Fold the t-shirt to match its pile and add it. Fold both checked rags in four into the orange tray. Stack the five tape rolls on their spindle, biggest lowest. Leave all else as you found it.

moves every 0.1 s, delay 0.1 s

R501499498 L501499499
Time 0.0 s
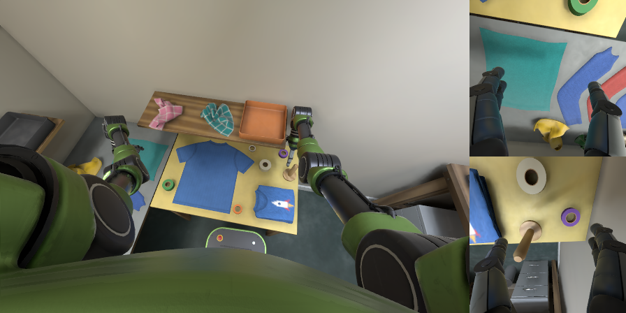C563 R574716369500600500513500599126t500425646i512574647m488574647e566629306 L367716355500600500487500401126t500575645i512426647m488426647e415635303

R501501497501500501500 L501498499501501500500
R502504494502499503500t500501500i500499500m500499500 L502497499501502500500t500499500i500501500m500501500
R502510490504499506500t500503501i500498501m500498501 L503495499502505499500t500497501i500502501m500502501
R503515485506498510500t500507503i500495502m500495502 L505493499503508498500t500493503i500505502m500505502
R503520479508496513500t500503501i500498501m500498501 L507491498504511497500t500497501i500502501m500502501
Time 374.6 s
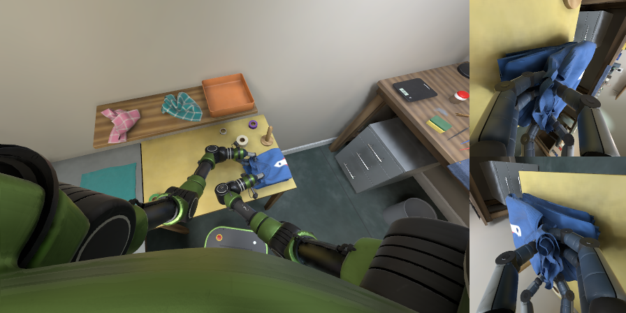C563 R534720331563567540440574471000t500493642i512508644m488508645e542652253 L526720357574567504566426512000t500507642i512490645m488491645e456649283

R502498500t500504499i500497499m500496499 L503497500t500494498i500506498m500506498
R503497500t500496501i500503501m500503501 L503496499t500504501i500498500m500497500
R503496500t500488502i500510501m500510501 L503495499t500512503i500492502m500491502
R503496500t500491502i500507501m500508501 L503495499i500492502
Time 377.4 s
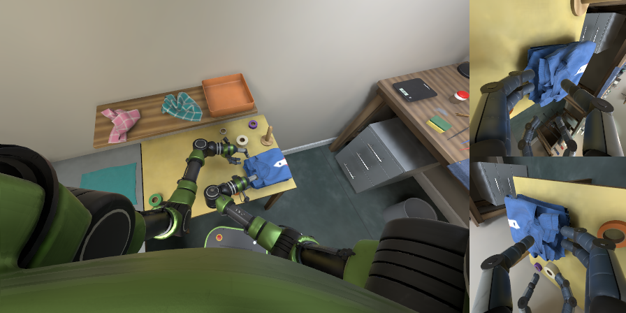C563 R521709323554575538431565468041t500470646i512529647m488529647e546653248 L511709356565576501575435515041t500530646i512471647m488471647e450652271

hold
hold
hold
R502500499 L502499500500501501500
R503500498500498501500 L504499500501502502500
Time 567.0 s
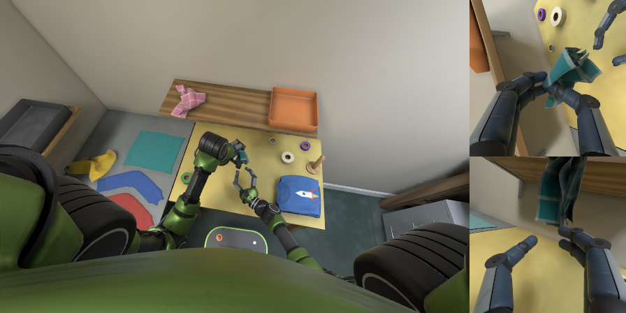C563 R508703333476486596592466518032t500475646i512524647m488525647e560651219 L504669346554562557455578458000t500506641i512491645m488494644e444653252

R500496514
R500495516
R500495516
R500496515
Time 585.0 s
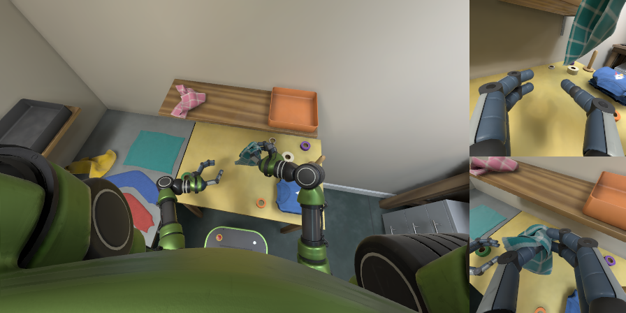C563 R522650337474547584592485537000t500496642i512506645m488505644e554651215 L477692336575506566567499425041t500529645i512471647m488471646e450652237

L503501513510507489500t500497500i500503500m500502500
L503501512509506491500t500499500i500501500m500501500
L503500509507505493500t500500499
L502500506505503495500t500501500
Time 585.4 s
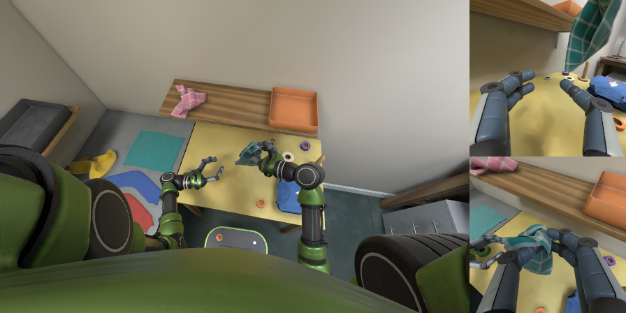C563 R522650337474547584592485537000t500496642i512506645m488505644e554651215 L478692339578493562562500421039t500528645i512472647m488472646e446653248

L501499503503502497500
hold
hold
hold
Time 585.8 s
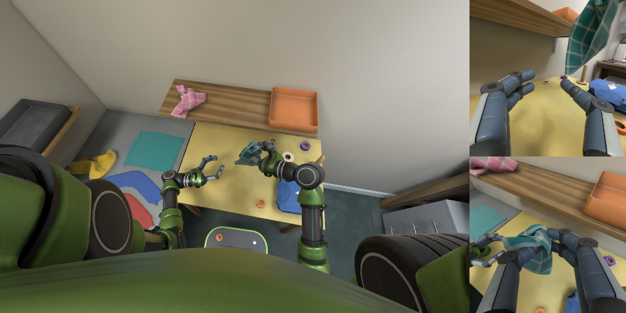C563 R522650337474547584592485537000t500496642i512506645m488505644e554651215 L478692340579489560560500420040t500529645i512472647m488472646e445653250

R500499499
hold
L501500499501500500500
L502500498503500501500
L503500498506500503500
L504500497509501505500
L505501496512501507500m500501500
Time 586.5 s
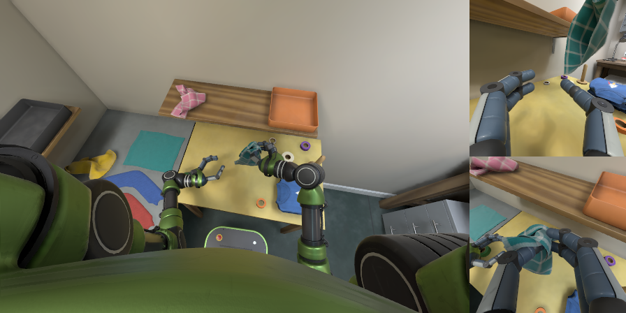C563 R522650337474547584592485537000t500496642i512506645m488505644e554651215 L479692340580488559560506420040t500529645i512472647m488472646e445653250

L507501495515501508500
L508501495517501509500
L509501495518501509500
L509501495519501510500t500499500i500501500
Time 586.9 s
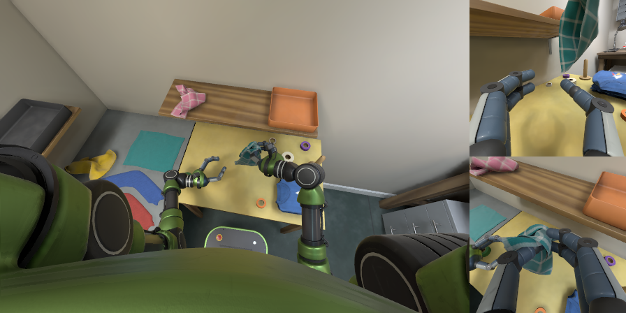C563 R522650337474547584592485537000t500496642i512506645m488505644e554651215 L481693339582485556558525422040t500529645i512472647m488472646e445653249

L509500495519501510500
L509500495519501510500
L509501495519501510500
L509501494519501510500m500501500
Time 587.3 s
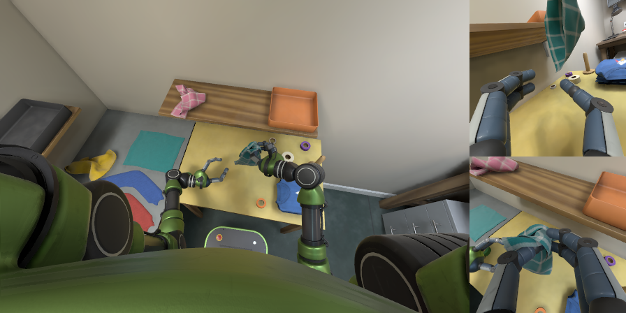C563 R522650337474547584592485537000t500496642i512506645m488505644e554651215 L484693337584483552553547430038t500528645i512473646m488472646e446653247

L509501494519501510500
L508501495518501510500
L508500495518501510500
L509501495518501510500t500498500i500502500m500501500
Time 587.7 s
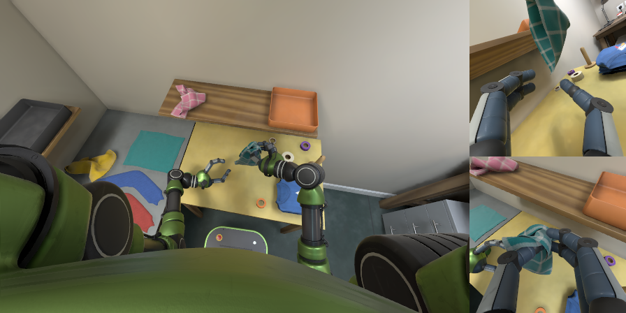C563 R522650337474547584592485537000t500496642i512506645m488505644e554651215 L487694335587482546545568442038t500528645i512473646m488473646e446653245

L509500495519501510500t500494498i500504499m500504499
L508501495518501509500t500498500i500501500m500501500
L507500496516501508500t500501500
L506500496513501507500
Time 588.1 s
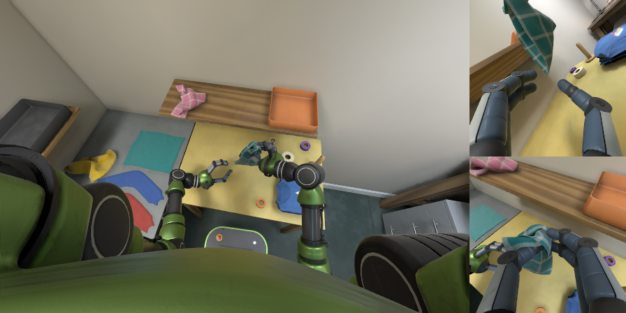C563 R522650337474547584592485537000t500496642i512506645m488505644e554651215 L490694334589481542538581455033t500525645i512475646m488475646e446653242

L505500497510500505500
L503500497507500504500m500499500
L502500498
hold
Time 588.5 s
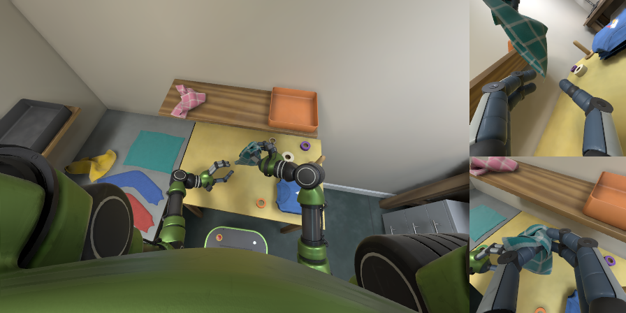C563 R522650337474547584592485537000t500496642i512506645m488505644e554651215 L491694334590482540534586463036t500527645i512474646m488474646e446652240

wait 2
L502499500
L504498501
L508497503
L511495506
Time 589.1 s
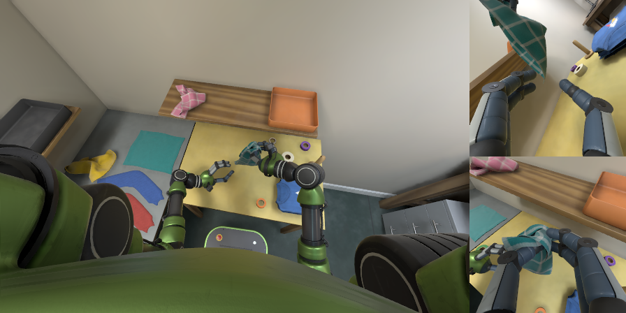C563 R522650337474547584592485537000t500496642i512506645m488505644e554651215 L492694334590482540534587463036t500527645i512474646m488474646e446652240

L515494508
L518494509
L520493509
L520493509
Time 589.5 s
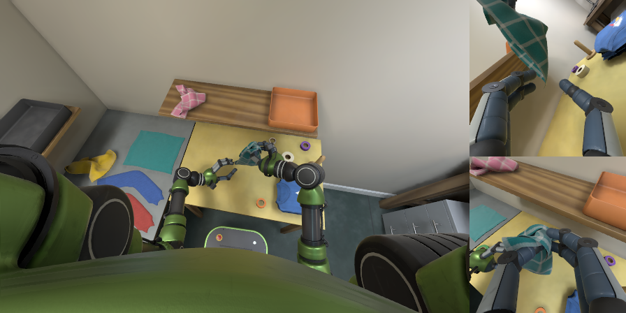C563 R522650337474547584592485537000t500496642i512506645m488505644e554651215 L497692337590482540534587463036t500527645i512474646m488474646e445653242

L519493509
L516494507501500500500
L513495506
L509497504
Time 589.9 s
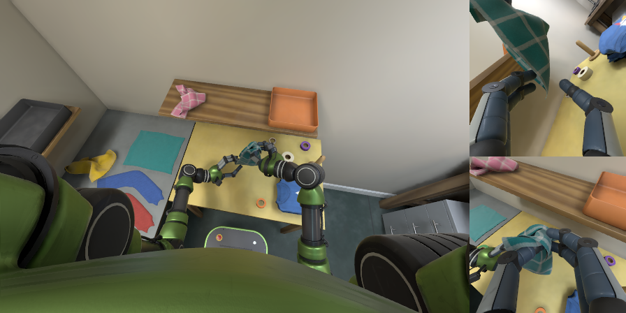C563 R522650337474547584592485537000t500496642i512506645m488505644e554651215 L503690339590482540534587463036t500527645i512474646m488474646e444653244

L505498502
hold
hold
hold
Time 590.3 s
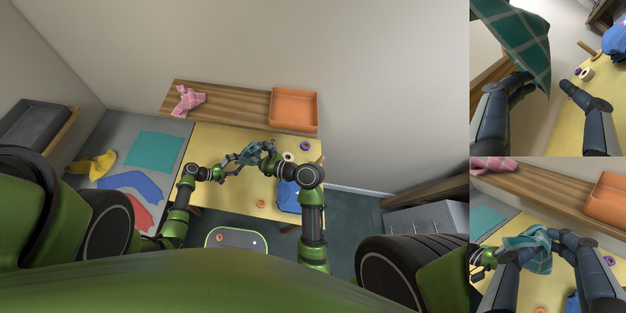C563 R522650337474547584592485537000t500496642i512506645m488505644e554651215 L504690340590482540534587464036t500527645i512474646m488474646e444653244

Lt500499500i500501500m500501500
Lt500492498i500506499m500506499
Lt500498500i500502500m500502500
Lt500491498i500507499m500507499
Lt500501501i500500501m500500501
L500500499t500495499i500505499m500504499
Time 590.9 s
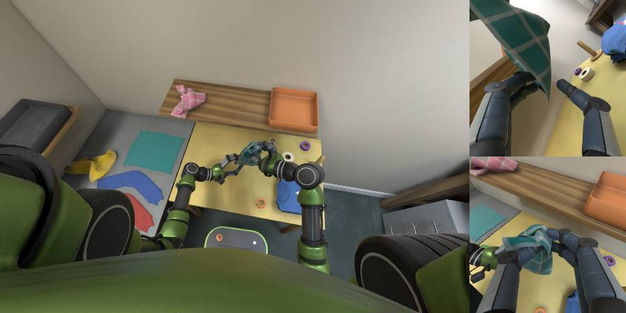C563 R522650337474547584592485537000t500496642i512506645m488505644e554651215 L504690340590482540534587464024t500521645i512480646m488479646e444653244

Lt500503502i500499501m500499501
Lt500501501
Lt500501500i500500501m500500501
Lt500493498i500505499m500505499
Lt500498499i500502499m500502499
Lt500493498i500506498m500505498
Lt500503501i500499500m500499500
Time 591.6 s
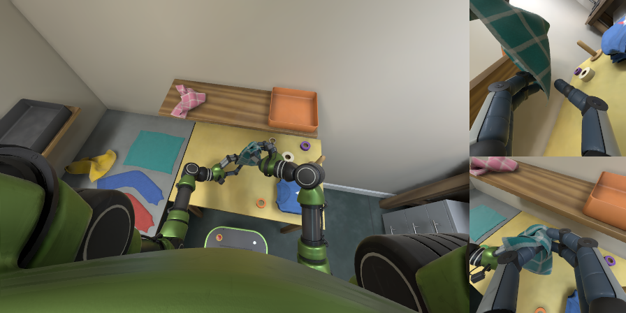C563 R522650337474547584592485537000t500496642i512506645m488505644e554651215 L504690340590482540534587464017t500517644i512483645m488482645e444653244

Lt500496499i500504499m500504499
Lt500501502i500499501m500500501
Lt500497500i500502500m500502500
Lt500490497i500508498m500507498
Lt500499500i500501500m500501500
Lt500495498i500504499m500504499
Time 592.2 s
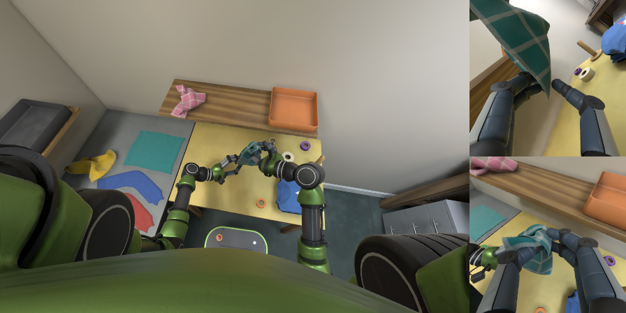C563 R522650337474547584592485537000t500496642i512506645m488505644e554651215 L504690340590482540534587464006t500511643i512488645m488487645e444653244

L501500499t500504502i500497501m500497501
Lt500498500i500502500m500501500
Lt500495498i500505499m500504499
Lt500492497i500506498m500506498
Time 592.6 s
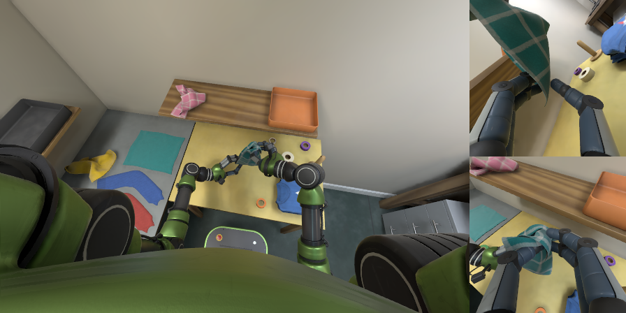C563 R522650337474547584592485537000t500496642i512506645m488505644e554651215 L505690340590482540534587464006t500511643i512488645m488487645e444653244

Lt500502502i500499502m500499502
Lt500502502i500499501m500499501
Lt500495499i500505499m500504499
Lt500503502i500498501m500500501
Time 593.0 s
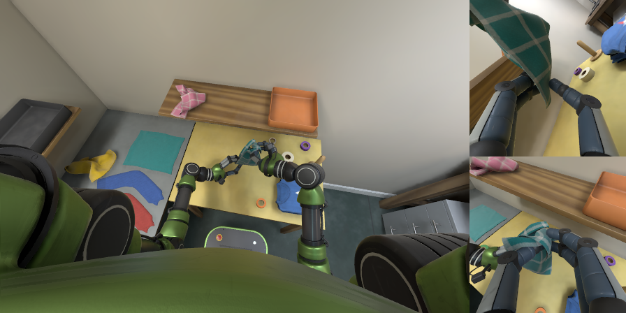C563 R522650337474547584592485537000t500496642i512506645m488505644e554651215 L505690340590482540534587464003t500510644i512490645m488488645e444653244

Lt500502502i500500501m500501501
Lt500499500i500501500m500501500
Lt500489495i500508497m500507497
L500500498t500481490i500515493m500514494
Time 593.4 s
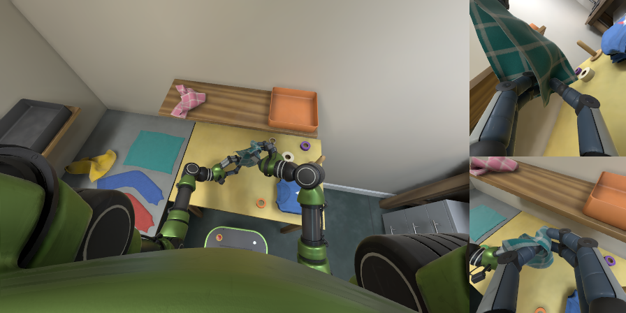C563 R522650337474547584592485537000t500496642i512506645m488505644e554651215 L505690340590482540534587464000t500507644i512492645m488491645e444653244

Lt500482490i500515493m500514494
hold
hold
hold
